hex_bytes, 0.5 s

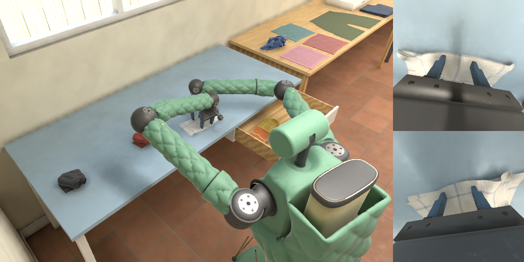R -3 1214 1523, 4 100 -5, 83 0 56, 59. L 49 1214 1446, -10 98 17, -83 1 -56, 59. Base. Camera 2031, -1 66 75, 100 1 0

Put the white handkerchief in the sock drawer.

7FA7FA85C8008008007737FF7F9851800800800772800800800
